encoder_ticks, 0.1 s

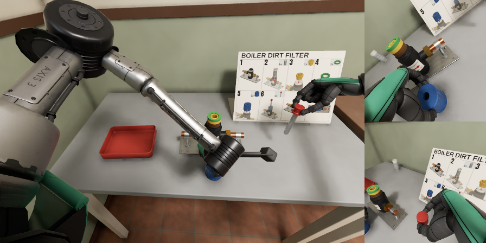R joints 73 18 -34 44 85 -84 -15, 626 -98 193, -39 46 -80, 77 64 0, 10, tips 15 29 124, 15 64 125, 7 45 62, -10 43 56, -22 42 51. L joints 113 27 -128 125 54 -79 133, 410 92 52, 0 -1 -100, -90 -44 0, 53, tips 15 -12 124, 23 -80 125, 6 -80 125, -10 -43 56, -22 -42 51. Torso joints 284. Base. Head 27 38. Camera 113 40 505, 65 36 -67, 46 -89 -4
2880,2251,1666,2552,3019,1089,1881,10,15,29,124,15,64,125,7,45,62,-10,43,56,-22,42,51,3330,2358,586,3473,2662,1152,3559,53,15,-12,124,23,-80,125,6,-80,125,-10,-43,56,-22,-42,51,284,0,0,2048,2358,2479

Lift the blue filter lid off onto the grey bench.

2881,2249,1666,2547,3019,1089,1879,0,16,41,121,17,52,122,7,45,62,-10,42,56,-22,42,51,3324,2358,586,3469,2657,1153,3559,38,16,-35,120,23,-68,124,6,-70,123,-11,-42,56,-22,-42,51,284,0,0,2048,2358,2479
